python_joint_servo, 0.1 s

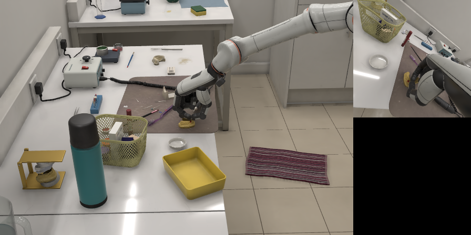R joints 27 66 54 8 28 -29, 829 -350 23, 0 0 -100, 95 -30 0, 0, tips 24 56 154, 26 76 156, 10 62 96, -14 59 86, -31 57 78. Torso joints 509. Camera 867 1043 851, 1 -86 -51, -100 0 -2
arm.servo_j([0.479, 1.157, 0.934, 0.132, 0.490, -0.503])
arm.gripper.move(0.000)
arm.move_thumb(0.024, 0.056, 0.154)
arm.move_index(0.026, 0.076, 0.156)
arm.move_middle(0.010, 0.062, 0.096)
arm.move_ring(-0.014, 0.059, 0.086)
arm.move_little(-0.031, 0.057, 0.078)
torso.move(0.509)

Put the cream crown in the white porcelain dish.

arm.servo_j([0.478, 1.154, 0.934, 0.128, 0.495, -0.501])
arm.move_thumb(0.025, 0.058, 0.153)
arm.move_index(0.027, 0.074, 0.156)
arm.move_middle(0.009, 0.062, 0.096)
arm.move_little(-0.030, 0.057, 0.078)
